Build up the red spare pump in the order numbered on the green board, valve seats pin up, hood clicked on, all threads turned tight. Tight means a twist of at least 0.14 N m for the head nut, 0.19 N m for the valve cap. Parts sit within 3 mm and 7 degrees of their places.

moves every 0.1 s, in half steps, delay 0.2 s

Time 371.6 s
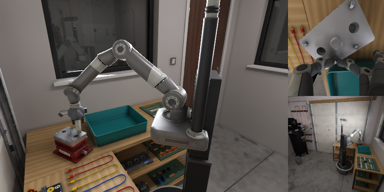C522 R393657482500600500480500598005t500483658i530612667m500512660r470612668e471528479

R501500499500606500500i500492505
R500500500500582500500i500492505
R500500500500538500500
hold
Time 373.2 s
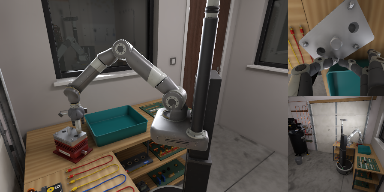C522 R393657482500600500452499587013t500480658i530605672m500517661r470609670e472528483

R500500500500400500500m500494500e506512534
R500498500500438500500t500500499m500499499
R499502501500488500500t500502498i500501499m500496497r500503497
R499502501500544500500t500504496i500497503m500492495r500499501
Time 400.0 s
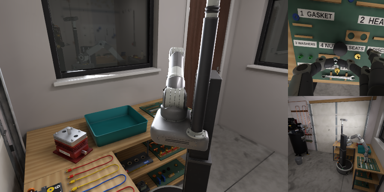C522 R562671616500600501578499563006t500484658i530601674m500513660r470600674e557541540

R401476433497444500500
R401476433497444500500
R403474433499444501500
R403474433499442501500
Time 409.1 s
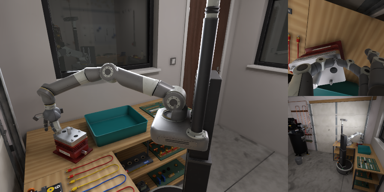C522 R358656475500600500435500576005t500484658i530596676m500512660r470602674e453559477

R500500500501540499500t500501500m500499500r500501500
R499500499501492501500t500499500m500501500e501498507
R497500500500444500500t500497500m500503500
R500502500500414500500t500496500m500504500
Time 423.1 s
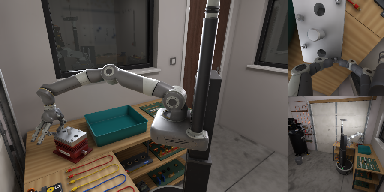C522 R358656474500600500461500408013t500481658i530625657m500517660r470624657e453562482

R501500499500444500500t500504500m500495500
R500500500500480500500t500500499m500498499
Rt500502498i500496503m500495497r500497503
R500502500t500504496i500493506m500492494r500494505
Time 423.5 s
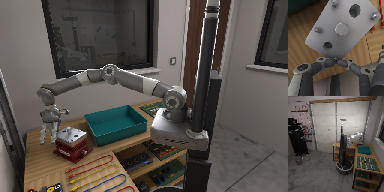C522 R358656474500600500514500401005t500484659i530625657m500513661r470624657e453563483

Rt500505496i500493506m500491494r500493506
Rt500506497i500492506m500490495r500492506
R500500500500520500500i500492506r500492506e500504506
R500500500500558500500i500492506r500492506
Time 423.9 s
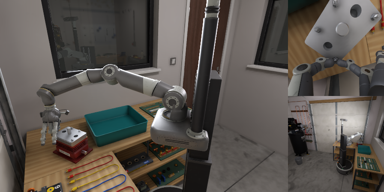C522 R358656474500600500515500401005t500484658i530617663m500513660r470617663e453563483

R500500500500586500500i500492505r500492505
R500500500500596500500i500492505r500492505
R500500500500598500500i500492505r500492505
R500500500500596500500i500492505r500492505
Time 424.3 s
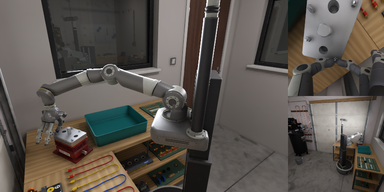C522 R358656474500600500467500406005t500484658i530608669m500512660r470609669e453563483

R500500500500596500500i500493504r500492504
R500500500500596500500r500493503e501498499
R500500500500596500500
R500500500500596500500i500498500r500497502
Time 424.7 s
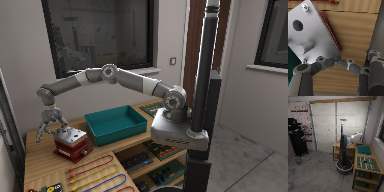C522 R358656475500600500411500454005t500484658i530600675m500512660r470599674e453562481

R500500500501596501500
R500500500501596501500i500498501r500498501
R500500500500596500500
R500500500500596500500i500498501
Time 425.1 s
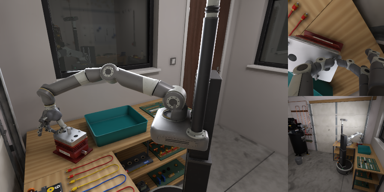C522 R358656475500600500404500527005t500484658i530597675m500512660r470596676e453561479

R500500500500598500500e501496492
R500500500500596500500
R500500500500594500500m500491495
R499500499501566501500t500503499m500496498
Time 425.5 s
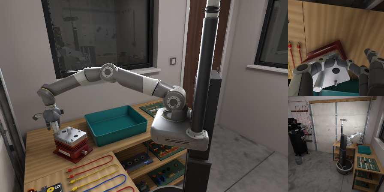C522 R358656475500600500449500586005t500484658i530595676m500512660r470594677e453559477

Rt500499500m500501500
R497500500500472500500t500498500m500502500
R497502500500428500500t500496500m500503500e499510514
R500502500500408500500m500503500
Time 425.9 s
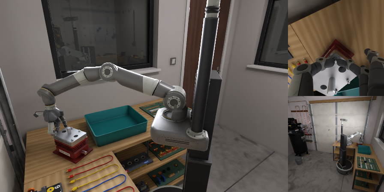C522 R358656475500600500482500598006t500484658i530595676m500513661r470594677e453558475

R501500501500402500500t500498500i500510495m500503500r500510495
R500498500500402500500i500517491r500517491
R500500500500404500500i500517490r500517491
R500500500500404500500i500516489r500516489
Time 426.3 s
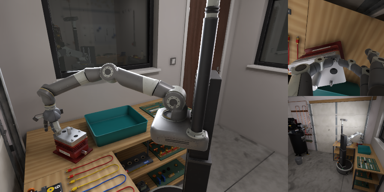C522 R358657475500600500422500563012t500480658i530600674m500516661r470599674e453560478

R500500500500404500500i500514490r500514490
R500500497500404500500i500511492r500511491e501508513
R500500500500404500500i500506495r500507494
R501500501500406500500i500502498
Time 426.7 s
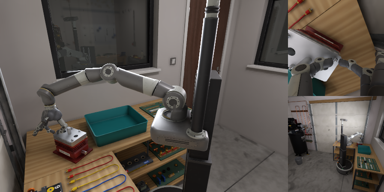C522 R357656474500600500400500493013t500480658i530620661m500517661r470619661e453561480

R501500499500406500500i500502498
R501500499500404500500i500504496r500501499
R500500500500404500500
R500500500500404500500t500505500i500503497m500495500
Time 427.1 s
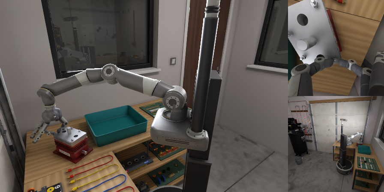C522 R358657474500600500432500427013t500480658i530622660m500517661r470624657e453562482

R501500501500404500500m500494500e501508510
R503500500500412500500t500505500
R501500499500448500500t500499499
R500500500500490500500t500501498i500503498m500496497r500499501
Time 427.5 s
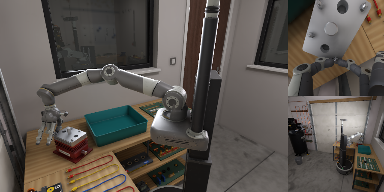C522 R358656474500600500507500400006t500484659i530621660m500513661r470624657e453563484

R499502501500540500500t500502498i500500499m500495497r500495505
R499500501500580500500t500504498i500498502m500495497r500493506
R499500501501594499500i500493506m500494497r500493506
R499500501501596499500t500504498i500492506m500493497r500494505e500500494
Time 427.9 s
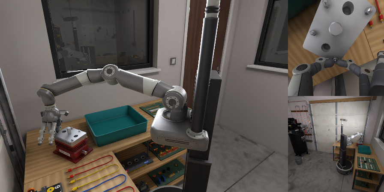C522 R358657474500600499492499400006t500483658i530621660m500512660r470622659e453563484

R499500501500596500500t500505497i500494505m500492496r500492506
R499500501500598500500i500496503
R499500501500598500500t500506497i500499501m500491495
R500500500501596501500i500498501m500490495r500495503
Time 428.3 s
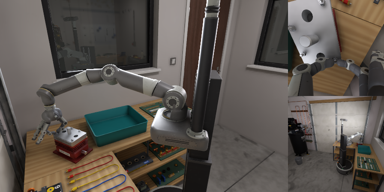C522 R358657474500600500426500433005t500483658i530612667m500512660r470613666e453563482

R500500500501596501500i500497502r500494504
R500500500500596500500i500497502r500493504e500498497
R500500500500596500500r500494504
R500500500500596500500
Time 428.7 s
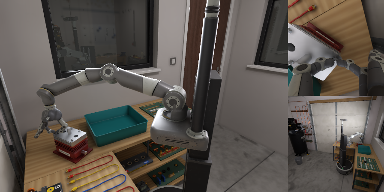C522 R358657475500600500400500502005t500483658i530607671m500512660r470607671e453561480

R500500500500596500500t500507496r500496502
R500500500500596500500r500499500
R500500500500596500500
R500500500501596501500i500502499r500498501
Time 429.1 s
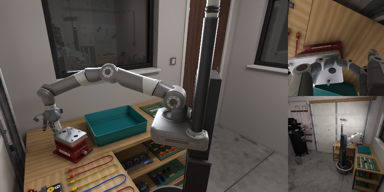C522 R358657475500600500428500569005t500483658i530606672m500512660r470601674e452560478

R500500500501582501500
R500500500500542500500
R499500499500510500500
hold
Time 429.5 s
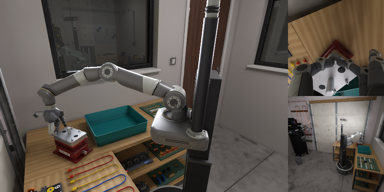C522 R358657475500600500484500599005t500483658i530607671m500512660r470599675e453558476

hold
Rt500504498m500494497
R499500499500490500500t500501500m500499500
R497500500500454500500t500499500m500501500e499508511
R497500500500418500500t500497500m500503500
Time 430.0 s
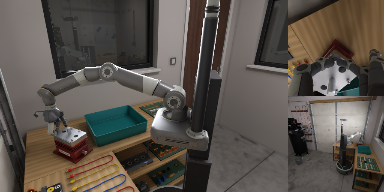C522 R358657475500600500486500599005t500483658i530608670m500512660r470599675e453558475

R500502500500404500500t500495500m500504500
R500500500500404500500t500497500i500501499m500504500r500502499
R501500499500404500500t500499500i500509494r500513492
R500500500500404500500i500513490r500516490
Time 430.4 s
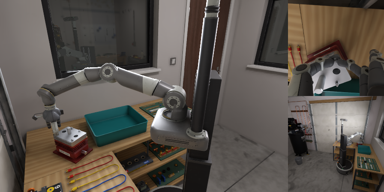C522 R358657475500600500438500579010t500481658i530608670m500515661r470599675e453559478

R500500500500404500500r500516490
R500500500500404500500i500509492r500514489e499512514
R501500499500404500500t500501500i500506495r500510492
R500500500500404500500r500507494
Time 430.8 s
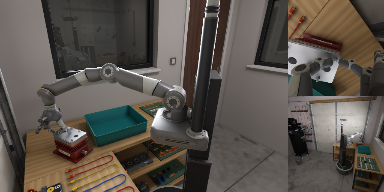C522 R357657475499600500401499516014t500480658i530618662m500517661r470614666e453560480

R501498499501404499500i500502498
R501500499500404500500
R500500500500406500500r500501499
R501500501500404500500i500504496
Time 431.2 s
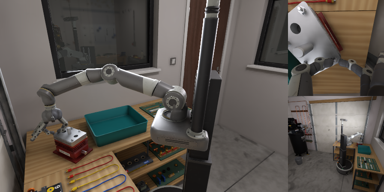C522 R358657474500600500417500444013t500481658i530624657m500517661r470624658e453562482

R500500500500404500500t500505500i500504496m500494500
R500500500500406500500e501508510
R500500500500422500500t500505500
R501500499500458500500t500500499m500498499
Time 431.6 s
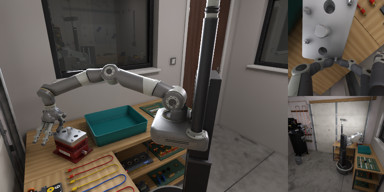C522 R358657474500600500478500403011t500481658i530621661m500516661r470624657e453563483

R500502500500504500500t500502498i500503497m500495497r500498502
R500502500500554500500t500504496i500499500m500492495r500493506
R500500500500586500500t500506496i500496504m500490494
R500500500500596500500i500494504r500492506
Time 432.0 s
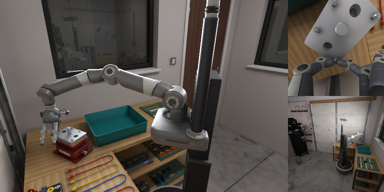C522 R358657474500600500510500401006t500483658i530620662m500513660r470624657e453563484

R500500500500598500500i500495504m500490495r500492506e497500497
R499500501500596500500i500493505r500492506
R499500501500596500500i500492505r500492505
R499500501500596500500i500495503r500492505
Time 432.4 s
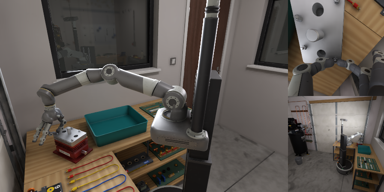C522 R358657474500600500443500418005t500484658i530612667m500512660r470615665e453562483

R500500500500596500500i500497502r500492505
R500500500500596500500i500496502r500492505
R500500500500596500500i500496502r500493504
R500500500500596500500e500496497
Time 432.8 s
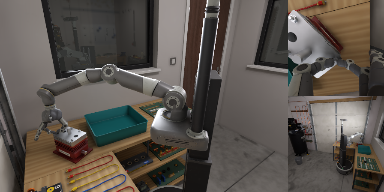C522 R358657475500600500402500479005t500483658i530606671m500512660r470606671e453561481

R500500500500596500500i500497501
R500500500500596500500
R500500500500596500500t500507496i500496502r500498501
R500500500500596500500i500496502
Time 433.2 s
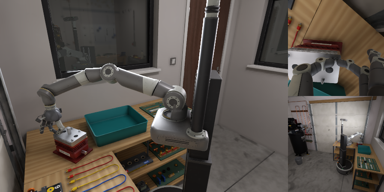C522 R358657475500600500414500551005t500483658i530601674m500512660r470599675e453560479

R500500500500596500500t500506496i500496502m500491495
R500500500501570499500t500503498i500499500m500496498r500500499
Rt500499500i500503499m500500501r500501499
R499500499500478500500t500498500m500502500
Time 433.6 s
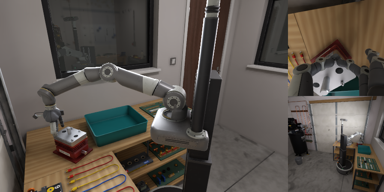C522 R358657475500600499472500596005t500483658i530597676m500512660r470598676e453559476

R499500499500432500500t500497500i500502499m500503500r500501500e502506511
R500500500500408500500t500497500m500503499
R499500501500404500500
R500500500500404500500t500499500i500511494m500502500r500511494
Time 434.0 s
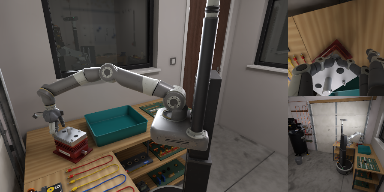C522 R358657475500600500461500592008t500482658i530599675m500514660r470599675e452559477

R500500500500404500500i500516490m500502500r500516490
R500500500500404500500i500516490r500520487
R500500500500404500500i500514490r500514490e502510517
R500500497500404500500t500501500i500511491r500510492
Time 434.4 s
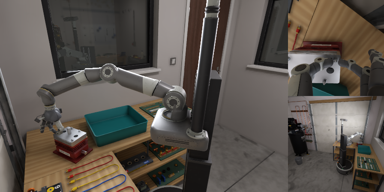C522 R358657475500600500405500532013t500480658i530610668m500517660r470610668e453561479

R500500500500404500500i500507494r500505495
R501498499500404500500
R501500499500406500500i500505496r500504496
R500500500500406500500r500503497
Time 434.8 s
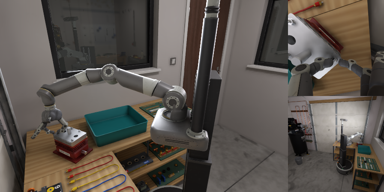C522 R358657475500600500406500467013t500481658i530620661m500517660r470621660e453562481

R500500500500404500500i500503497r500503497
R501500501500404500500t500503500m500497500r500505496
R503500500500404500500t500505500m500495500
R501500499500410500500
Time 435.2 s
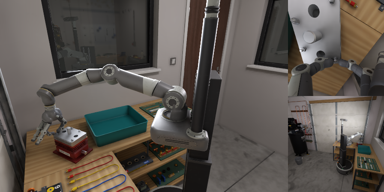C522 R358657474500600500453500412013t500481658i530624657m500517660r470619662e453562483

R500500500500442500500t500504500m500495500
Rt500500499m500499499e498508507
Rt500502497i500497503m500495497r500500499
Rt500504496i500493506m500492495r500496504
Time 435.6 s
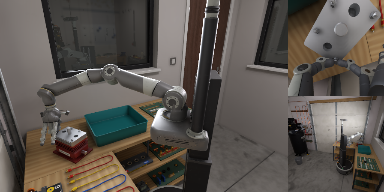C522 R358657474500600500514500401006t500484659i530625657m500513660r470623659e453563484

R500500500500506500500t500505496m500491495r500492506
R500500500500538500500t500506497i500492506r500492506
R500498500500576500500i500492506r500492506
R500498500500592500500i500492506r500492505
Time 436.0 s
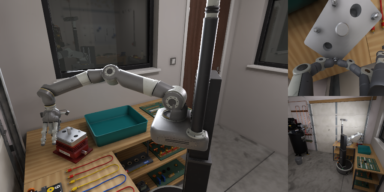C522 R358657474500600500513500401006t500484658i530619662m500513660r470618663e453564485

R500500500500596500500i500492505m500490495r500492505
R500500500500598500500i500492505r500493504
R499500501500596500500i500492505r500492504
R499500501500596500500i500492505r500493504e497502497
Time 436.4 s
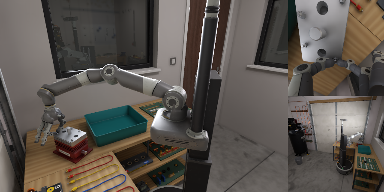C522 R358657474500600500449500414005t500484658i530610668m500513660r470607670e453562483

R499500501500596500500i500493504r500494503
R499500501500596500500i500496502r500495502
R500500500500596500500
R500500500500596500500i500498501r500497501
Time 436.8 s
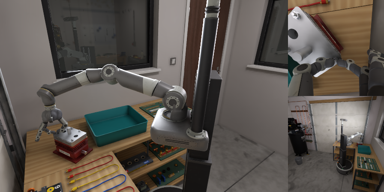C522 R358657475500600500404500472005t500484658i530601674m500513660r470600674e453562481

R500500500500596500500
R500500500500596500500
R500500500500596500500e500496494
R500500500500596500500
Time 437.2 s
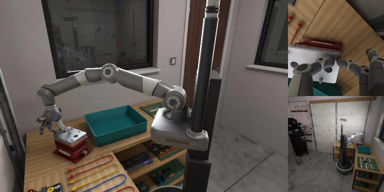C522 R358657475500600500411500545005t500484658i530598675m500512660r470595676e453560479

R500500500500596500500
R500498500500584500500
R499498501500548500500
hold
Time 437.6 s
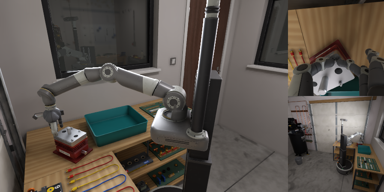C522 R358657475500600500465500594005t500484658i530598676m500512660r470595676e453559477

hold
hold
R497500500500496500500i500499500m500492495
R497500500500488500500t500503499m500496498
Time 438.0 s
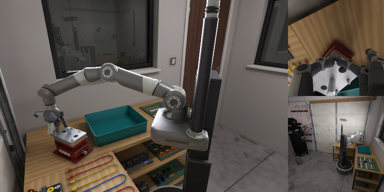C522 R358657475500600499487501599005t500484658i530598676m500512660r470595676e453559476

R497500500501454501500t500499500i500501500m500501500e501504513
R497500500501418501500t500498500i500501500m500502500
R500500500500404500500t500496500m500503500
R500500500500402500500m500503500
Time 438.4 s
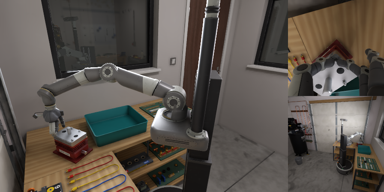C522 R358657475499600500454500589007t500483658i530598675m500513660r470595676e453559478

R500500500500404500500t500498500i500513492m500503500r500514493
R500500500501404499500i500515491r500520489e501512513
R501500499500402500500i500516490r500520488
R500500500500404500500i500514490r500515489
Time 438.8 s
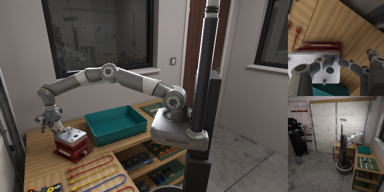C522 R358657475500600500409500542012t500480658i530604672m500516660r470602673e453560479

R500498500500404500500t500506500i500513489m500495500r500512490
R500500497500404500500i500509492r500508493e498512513
R501500499500410500500m500495500
R500500500500444500500t500500499m500495500
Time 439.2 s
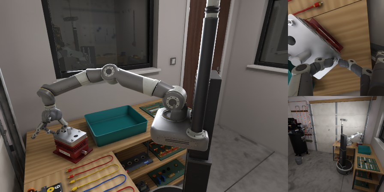C522 R358657474500600500405500468009t500482659i530621660m500515660r470622659e453562482

Rt500504497i500500501m500493496r500500501
Rt500513491i500495505m500479486r500495505
Rt500521485i500493506m500469475r500493506
Rt500524483i500491507m500466471r500491508
